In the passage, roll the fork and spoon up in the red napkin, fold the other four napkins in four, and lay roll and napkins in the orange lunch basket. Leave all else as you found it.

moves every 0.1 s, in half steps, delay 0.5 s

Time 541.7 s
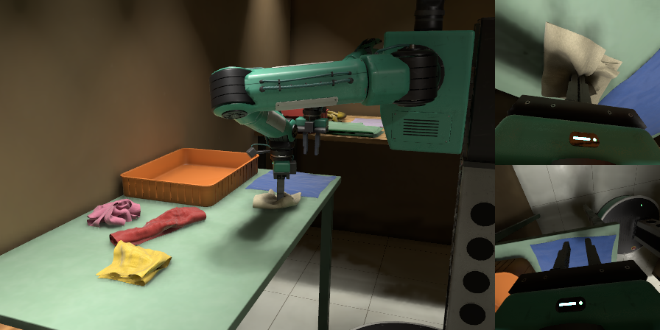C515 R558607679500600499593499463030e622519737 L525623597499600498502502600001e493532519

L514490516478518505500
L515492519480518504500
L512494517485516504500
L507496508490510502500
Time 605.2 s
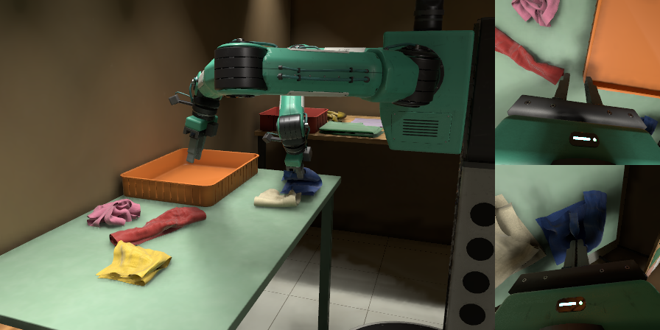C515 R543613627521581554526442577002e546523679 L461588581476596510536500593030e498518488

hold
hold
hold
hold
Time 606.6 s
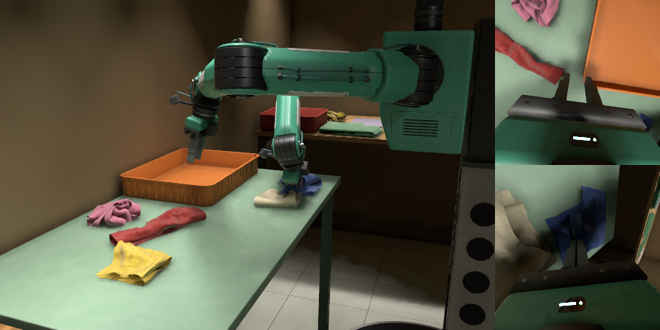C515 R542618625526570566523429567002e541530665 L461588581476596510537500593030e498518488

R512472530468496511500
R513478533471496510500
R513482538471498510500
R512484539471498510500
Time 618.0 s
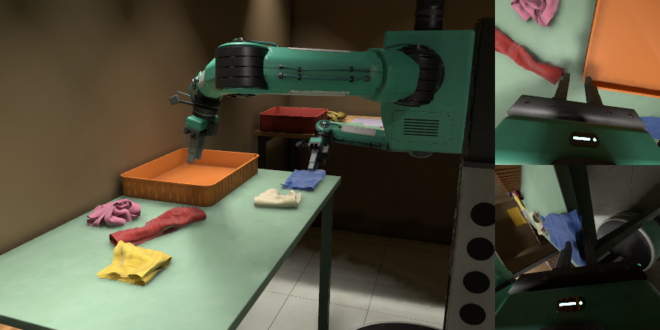C515 R558624680470556423527583549024e664600699 L461588582476596510537500593030e498518488

R501498498500500500497
hold
R503498499500500500497
hold
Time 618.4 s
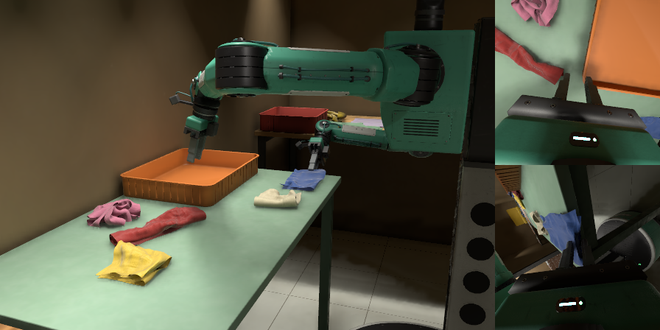C515 R558624680470556423527583549016e664600699 L462588582476596510537500593030e498518488

R501498498502500501497
hold
R501500498500500500500
R501500498500500500505e494508495
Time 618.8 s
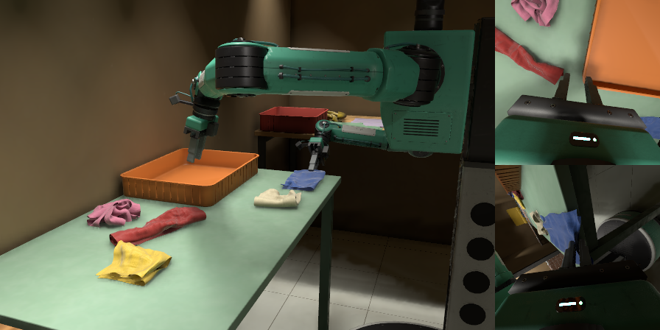C515 R558624680471556422527583549008e664600699 L462588582476596510537500593030e498518488

hold
hold
hold
hold
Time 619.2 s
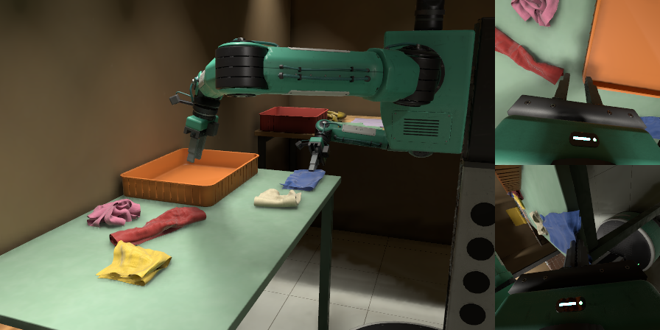C515 R558624680470556423527582550002e664600699 L462588582476596510537500593030e498518488

hold
R500486496511500496500
R499474493521500493500
R496468489529500492500
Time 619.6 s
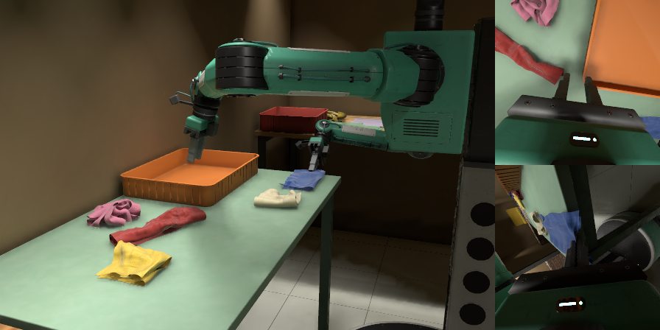C515 R558624680470556423527582550002e664601698 L462588582476596510537500593030e498518488

R497466487530498493500
R496466485529498492500
R495464482527498491500
R494464477528498489500
R495466475528498489500
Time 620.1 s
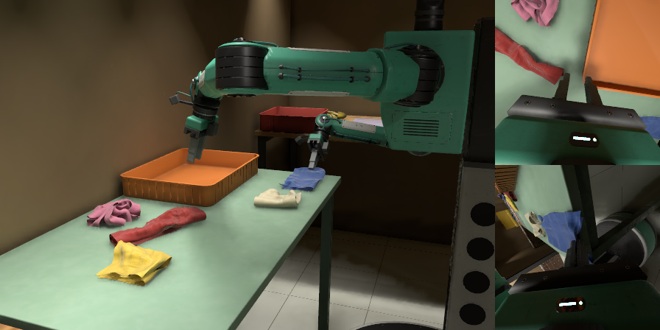C515 R557621679473565429530576558002e664598701 L462588582476596510536500593030e498518488

R493468474527498491500e443494516
R492470471525498490500
R493472470527500491500e432486520
R493476470529500490500e428474529
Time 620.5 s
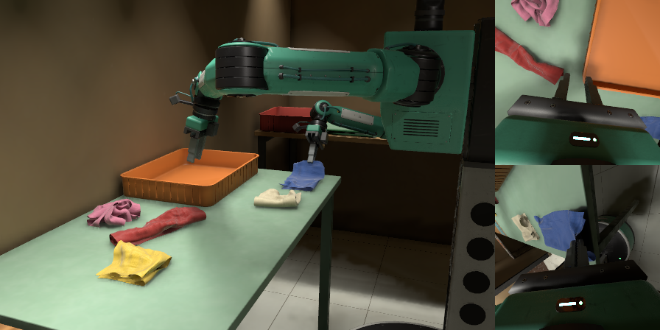C515 R556614676478580445533559573002e659593708 L462588582476596510536500593030e498518488

R492480467530498488500e415474523
R489484463530498488500e404480513
R488484461530498488500e396482502
R489486459533498487500e392484493
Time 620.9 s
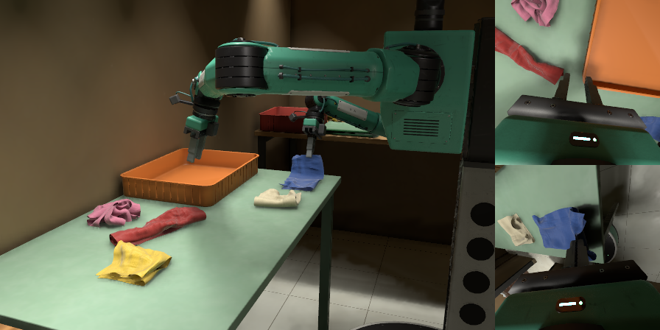C515 R554608670486591462537541584002e648591712 L462588582475596510537500593030e498518488

R489486459530498488500e393482487
R490486462528498489500e396458498
R493488470522498491500e410440507
R495490478519500494500e428438509
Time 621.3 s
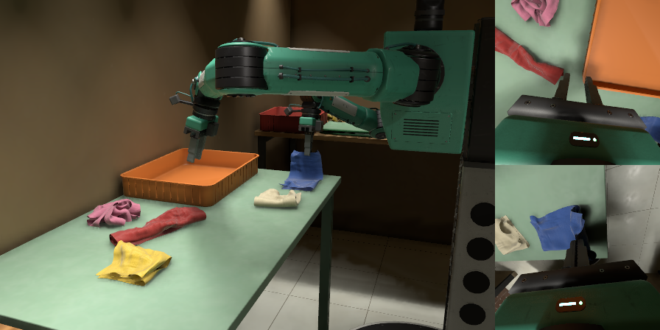C515 R552604664494599484539517591002e631586717 L461588582476596510536500593030e498518488

R499494488511500496500e460464505
Re487486500
hold
hold
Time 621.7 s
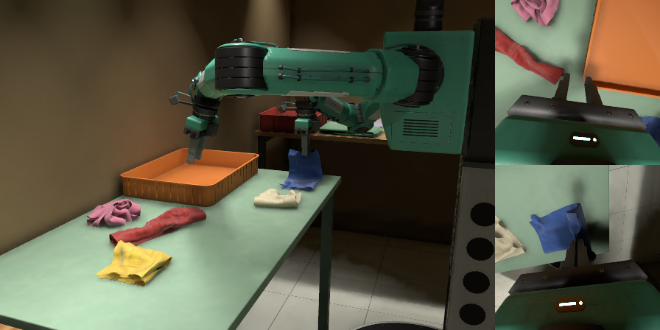C515 R549601656502600507538493592002e608580716 L461588582476596510537500593030e498518488

hold
hold
R499504488506500496500e473484496
R495508478514498494500e444466490
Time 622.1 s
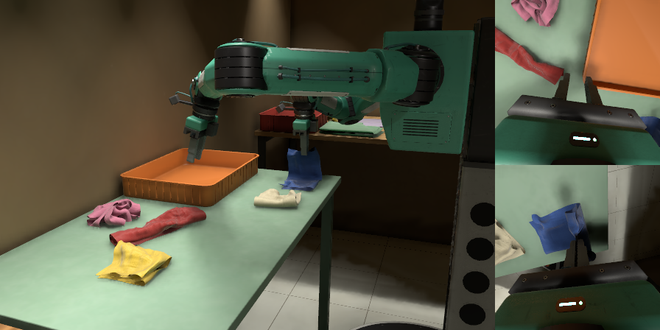C515 R549600653505599513538486592002e598572718 L461588582476596510537500593030e498518488

R490510471520498492500e426454483
R491512469522498491500e420450476
R491512469522498491500e418448466
R493514470522498491500e423452462
R492516471521500493500e428458456
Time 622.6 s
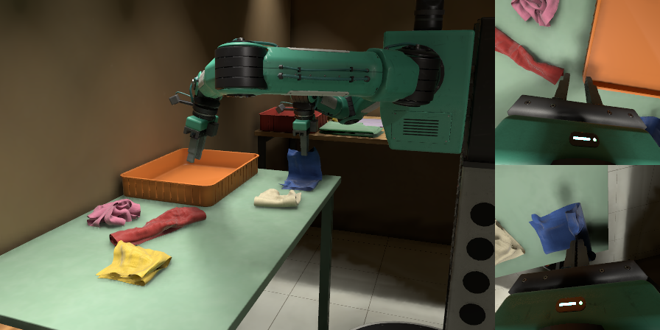C515 R549601653506599515538484591002e597571717 L462588582475596510536500593030e498518488

R493518474521500493500e435466455
R494518477520500492500e443474452
R495520478519500494500e449478450
R495522478519500494500e451480449
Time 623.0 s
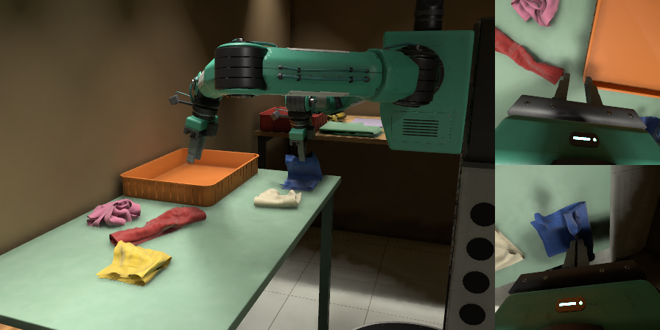C515 R546604646512595530534467588002e580560712 L461588582476596510536500593030e498518488

R495524478519500494500e453482446
R495528479520500492500e457486443
R496530480520500492500e460490440
R497528483519500494500e464488442
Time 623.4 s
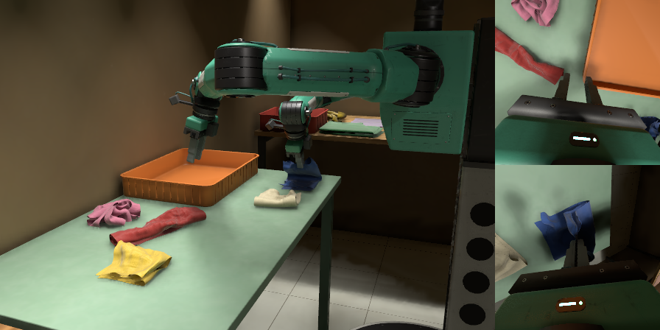C515 R544608641518587545532451581002e566553703 L461588582476596510537500593030e498518488

R497524487513500495500e469484449
R501514494508500497500e483490471
Re494496490
hold
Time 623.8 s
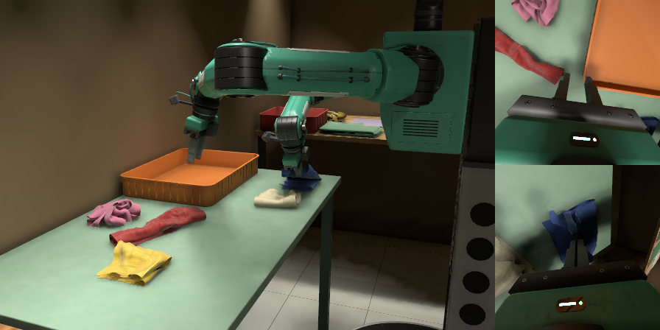C515 R542614636523579557529438573002e555549691 L461588582476596510537500593030e498518488

R502498501
hold
hold
hold
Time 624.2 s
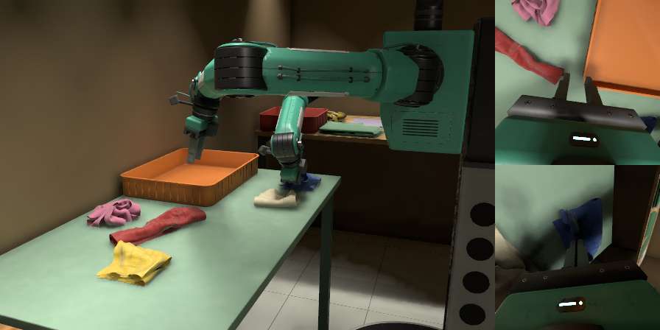C515 R541619633526571566526429566002e549547681 L461588581476596510536500593030e498518488

R503500504
hold
hold
hold
R502506496e495498491
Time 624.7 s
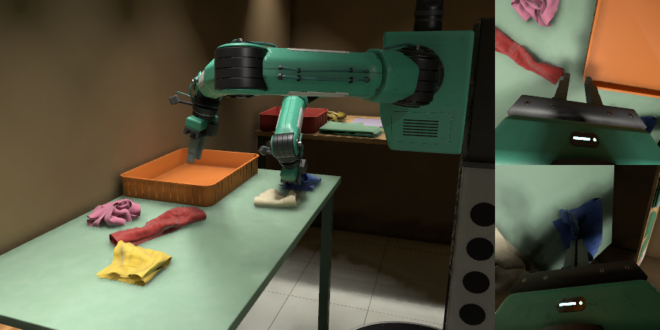C515 R541619633526571566526429566002e549546681 L461588581476596510537500593030e498518488

R503514495e492494485
R502510496
hold
hold
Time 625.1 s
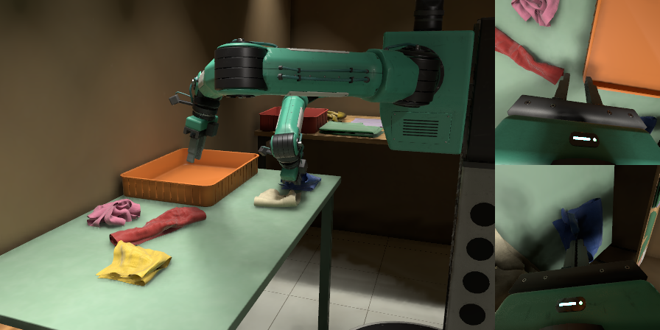C515 R541619634526571566526429566002e549546681 L461588581476596510537500593030e498518488

hold
hold
R503498504500500500510e497492496
Re494482495
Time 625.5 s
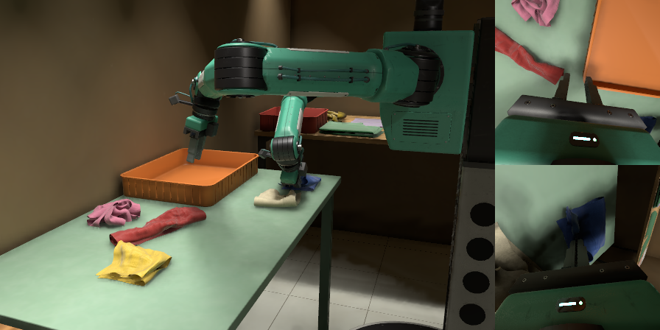C515 R541621633526571566526429566002e548545679 L461588581476596510537500593030e498518488

R503496504
R504494504500500500506e495480497
R504494506e494476495
R503496504e493476492
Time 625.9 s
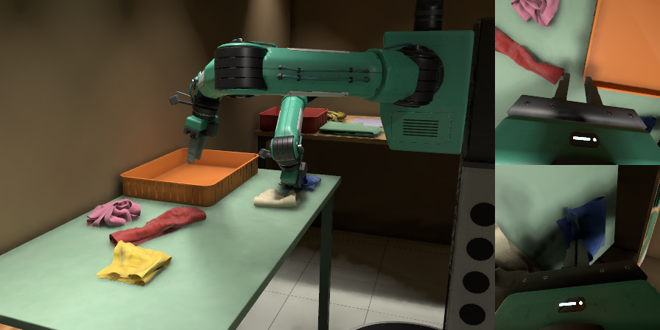C515 R541621633526571566526429566002e548545679 L461588582476596510537500593030e498518488

R502494501e493476492
R500492496e491476487
R496492485e486474473
R494492477e484470465
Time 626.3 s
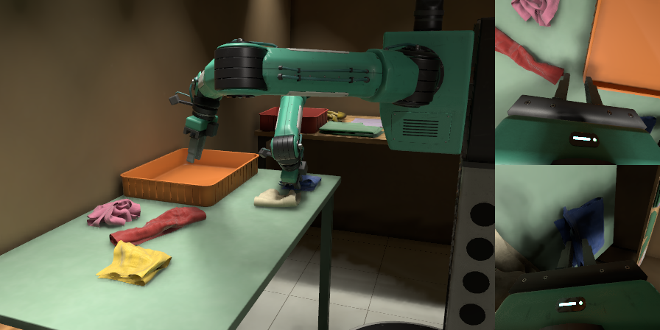C515 R542621634526571566526429566018e547542679 L461588581476596510537500593030e498518488

R494490477e486474469
R495488482e493486483
R497484492494500504500e502492505
R496480498487498505500e508488524
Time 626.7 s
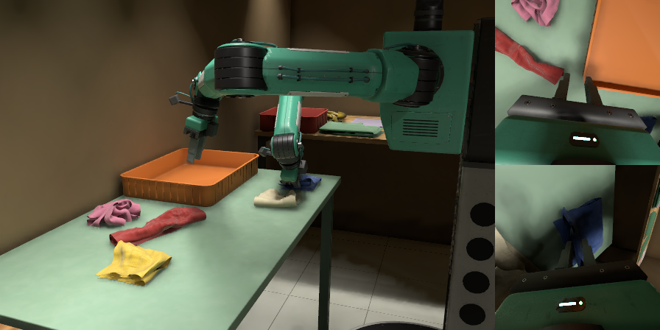C515 R541620633526571566526429566018e545536676 L461588581476596510537500593030e498518488

R495474502479500507500e514476540
R493472501472500511506e521472557
R491468500467500513500e528474565
R491466500467500513500e534482570
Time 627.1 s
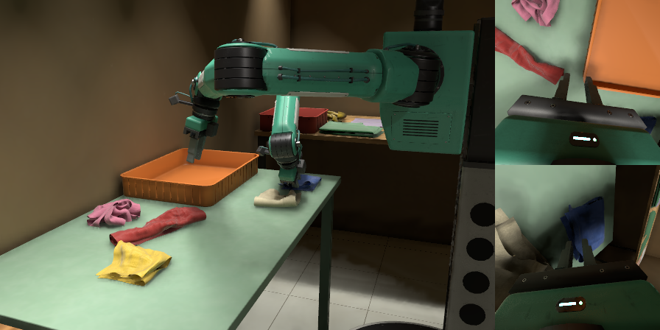C515 R540618629526571565526430566018e542531670 L461588581476596510537500593030e498518488

R491466500467500513500e536482567
R491470500468500511500
R491474500473500509500
R496482500480500508500
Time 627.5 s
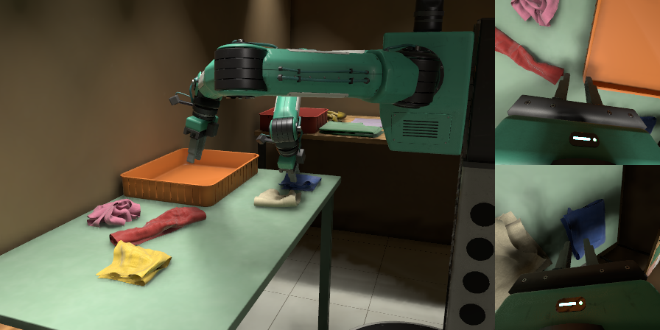C515 R538612629520583552530444577024e545526679 L461588581476596510537500593030e498518488

R498488499488500505500
hold
hold
hold
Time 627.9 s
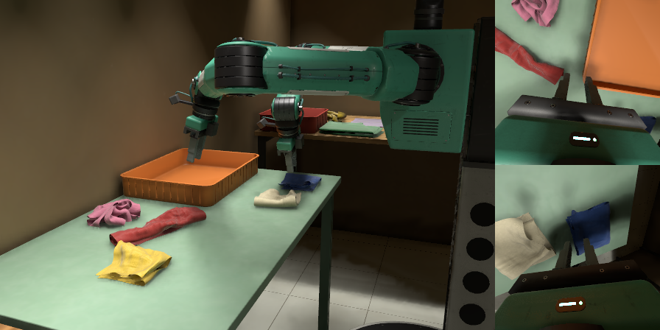C515 R535606628512594531534467588024e553522693 L461588582476596510537500593030e498517488

B501503500
B502513500
B504527499
B507541499
B509551499
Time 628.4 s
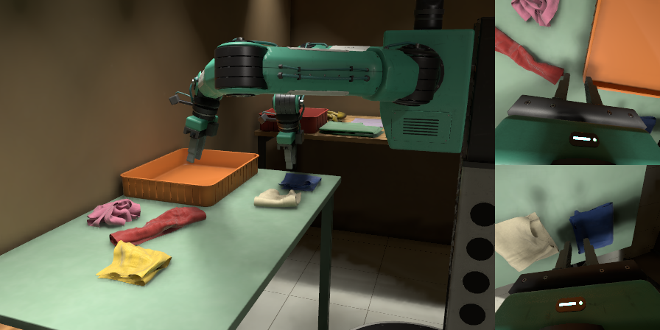C515 R535604628509597524535474590024e557521698 L461588582476596510536500593030e498517488

B510557499
B510560499
B510559499
B509554499
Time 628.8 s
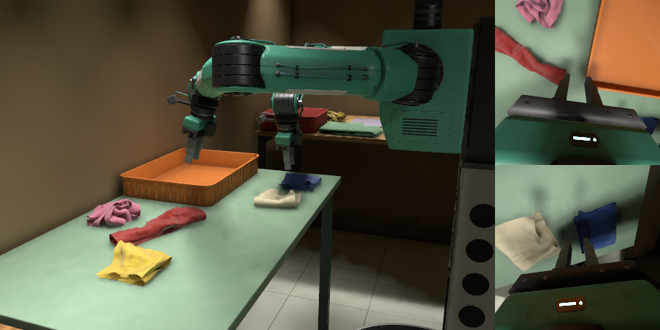C515 R533604626509597524535475590024e554522693 L460587580475596509537501593030e495517484

B508546500
B506535500
B503521500
hold
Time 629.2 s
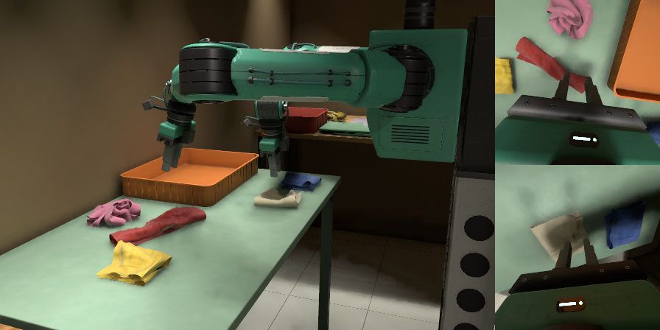C515 R520604603510597524535474590024e542522673 L446588557476597510537500593030e483517463

hold
hold
hold
hold
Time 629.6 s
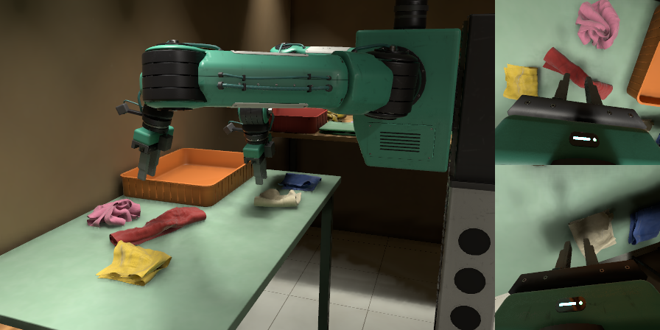C515 R510604586510596524535474590024e532521656 L436588540476596510537500593030e472517446

hold
hold
hold
L482510505502500505500
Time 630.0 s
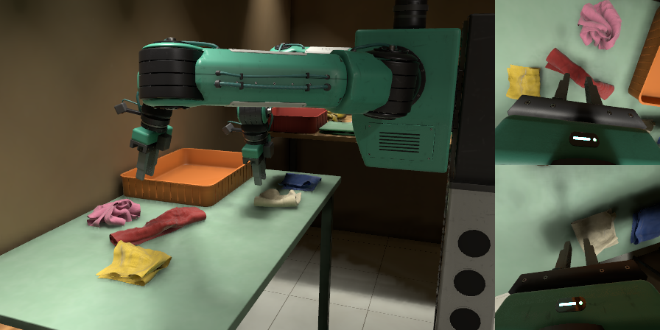C515 R509604585509597524535474590024e531521654 L436587539475596510537500593030e471517445

L460524509505500513496
L447534512505500516500
L440536513506498519497
L440540513508498520500
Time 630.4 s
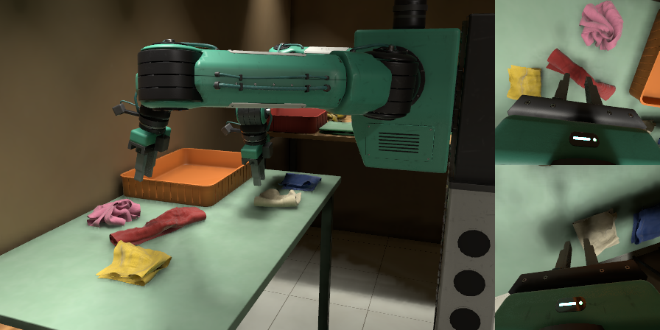C515 R509604584510597524535474590024e531522654 L435588537476596510537500593030e471517444

L444542515508500520496e492528525
Re498502499 L448548515507500521500e493530523
L454552515509500522500e495540524
L462552513507500521500e497544521
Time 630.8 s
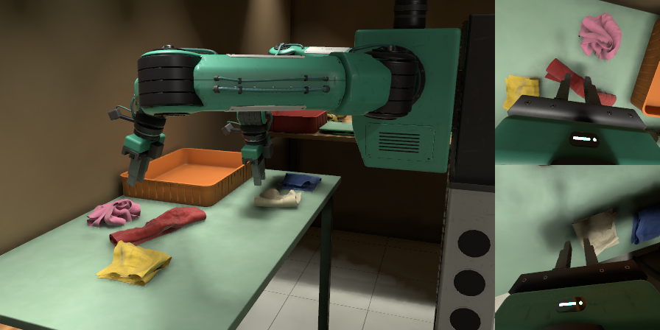C515 R509604584510597524535474590024e531522654 L428593539469594512537500593026e471520446

L471546510506500519500e497540519
L484528505e498526513
Le499508506
L504498502501500503500
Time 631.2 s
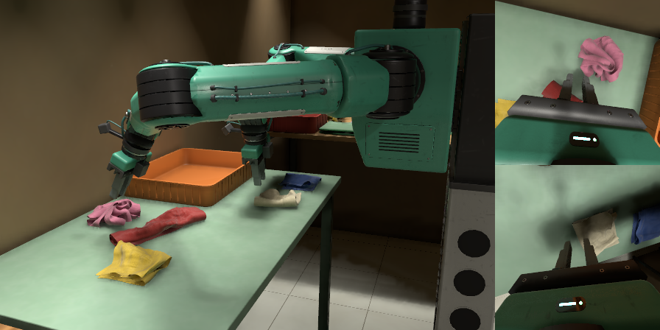C515 R509604584510597524535474590024e531521654 L415602542456588517536500593019e469527450

hold
hold
L496504503
L491512505
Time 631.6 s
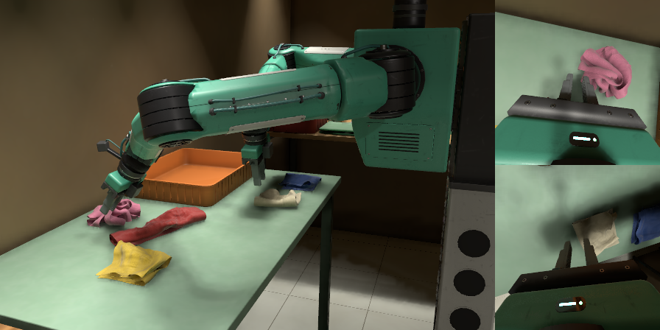C515 R509604584510597524535474590024e531522654 L408612544446582521536500593019e469534452

L487518505
L487520505
L487520505
L486520506500502500500
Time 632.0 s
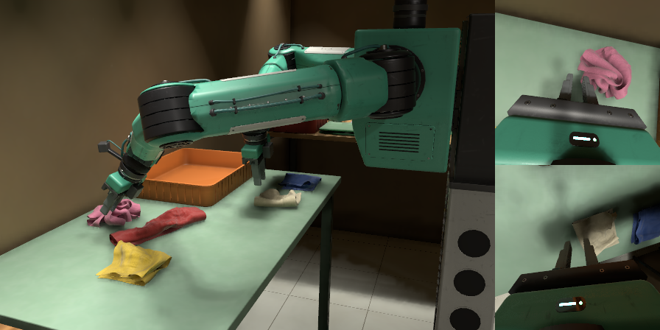C515 R509604584510597524535474590024e531522654 L408612545445581521536500593019e469534452

L486520506
L487520505
L489516504
L493510505
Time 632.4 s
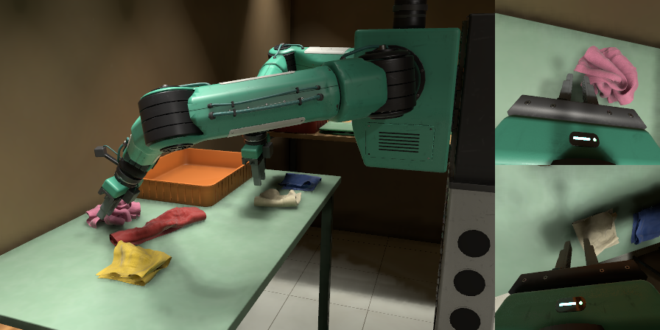C515 R509604584510597524535474590024e531522654 L405616546445581521536500593019e469536455

Le497502514
L502500501
hold
hold
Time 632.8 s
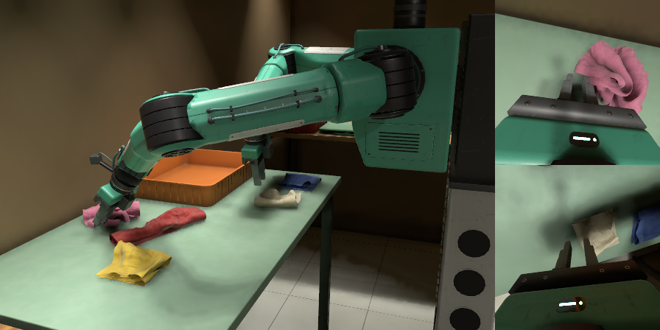C515 R509604584510597524535474590024e531522654 L402621547445581522537500593019e469539458

L502496501500500500495
hold
L503496504500500500496
L504498504500500500496
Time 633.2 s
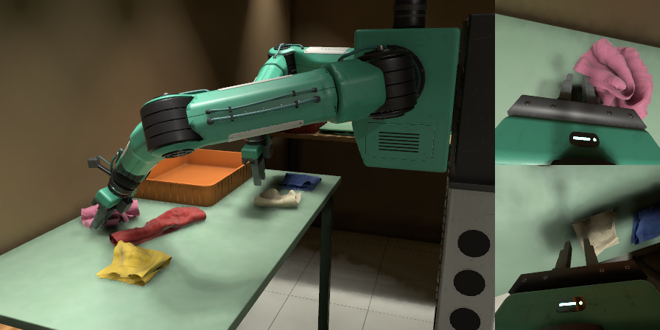C515 R509604584510597524535474590024e531522654 L400623547445581522537500593019e468540460

L504498504500500500497
L504498502500500500497
L504498502
L504498502500500500497
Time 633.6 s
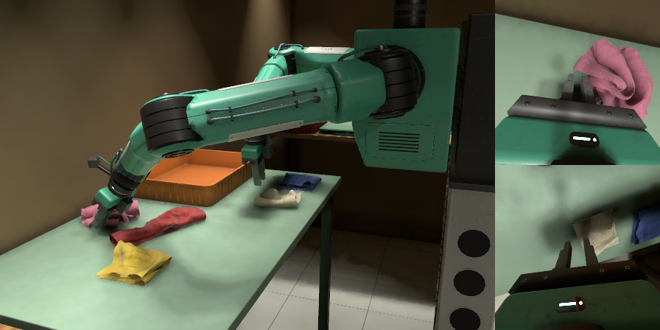C515 R509604584510597524535474590024e531522654 L400623547445581522537500593014e468540460

hold
hold
hold
hold
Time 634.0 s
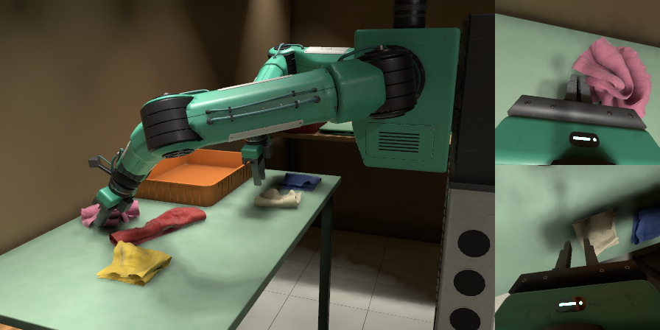C515 R509604584510597524535474590024e531522654 L401623548446581522537500593005e468540460

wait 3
L507484495498498499508
L510472489496498496513
L509464491495500491500
L505464494495500487507
L499464497493500483500e494472517
L493464501492500480504e492470530
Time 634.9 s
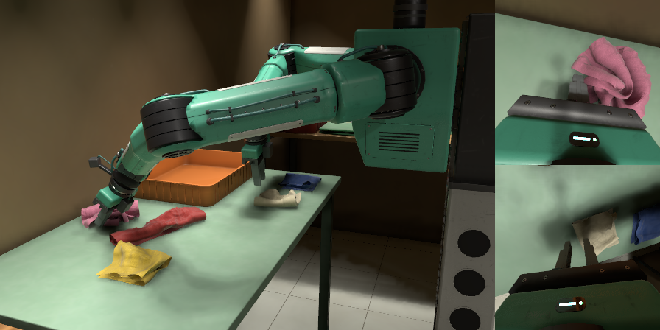C515 R509604584510597524535474590024e531522654 L401623548446581522537500593000e468540460

L492466503493500479500e493478532
L494472504494500481500e494492530
L496484503e496502522
Le499502511
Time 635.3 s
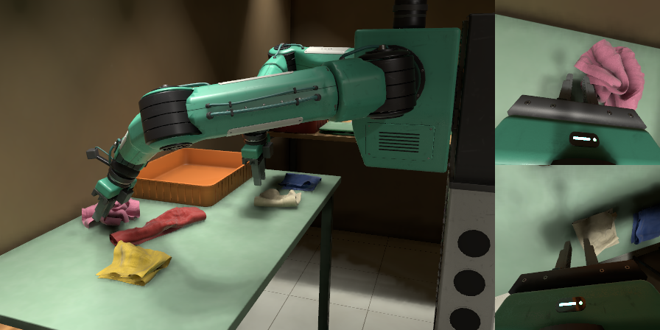C515 R509604584510597524535474590024e531522654 L402617546451585519536500593020e468536459

L503496499500498500500
hold
hold
L502498501496508500500
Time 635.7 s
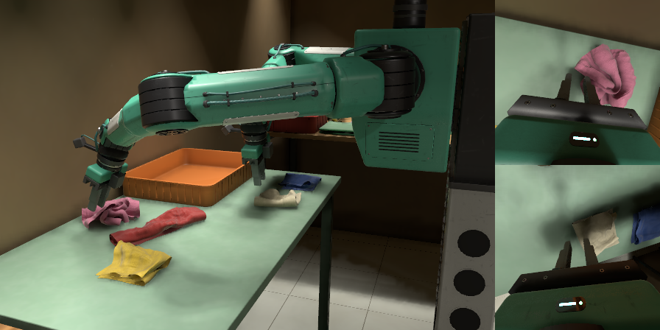C515 R509604584510597524535474590024e531522654 L400610547464592514536500593024e467531464

L499498502493518501500
L499498502491522500500
L499498502489524499505
L499498502489526499500
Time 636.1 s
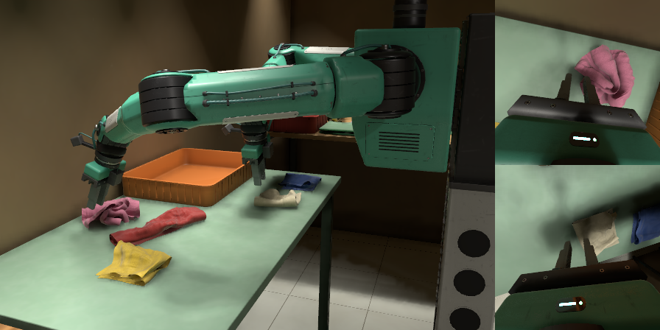C515 R509604584510597524535474590024e531522654 L400610547465593513536500593024e467530464

L498498504489528499500
L499498502489528499500
L497498501488530501504
L498498504487532500500
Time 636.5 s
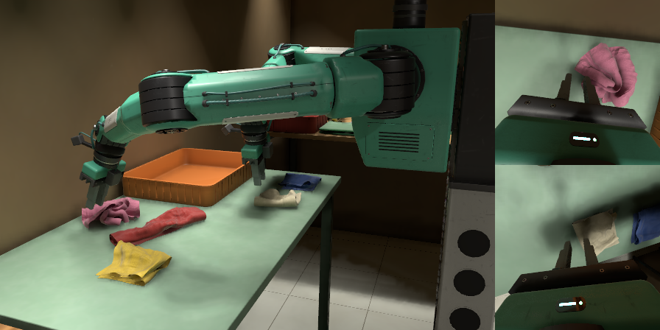C515 R509604584510597524535474590024e531522654 L399610547466593513546504589024e466530465

L498498504487532498500
L498498504489532499500e497498523
L497498501489532499504
L499496502487532498500
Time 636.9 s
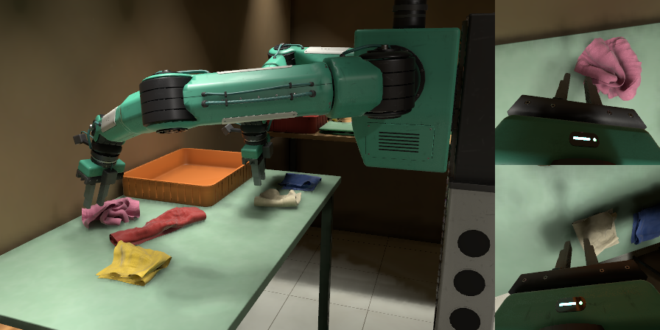C515 R509604584510597524535474590024e531522654 L398610548469594512561510579029e466531468

L499498502488530496500
L499500502490530497500
L499500502490530497500
L501502503490530497500
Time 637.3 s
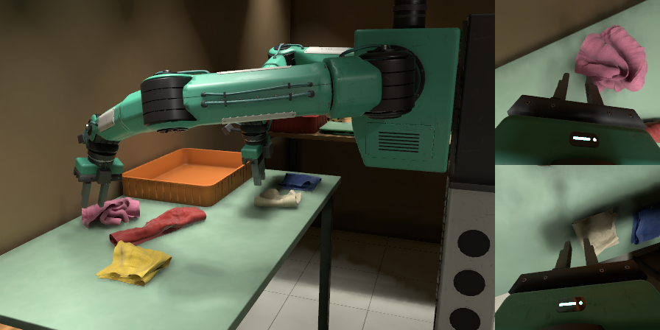C515 R509604584510597524535474590024e531522654 L397610548473596511579516559033e466531471

L501502503491532496507
L500504500491534496500
L499506502490534493500
L501508503490534493500
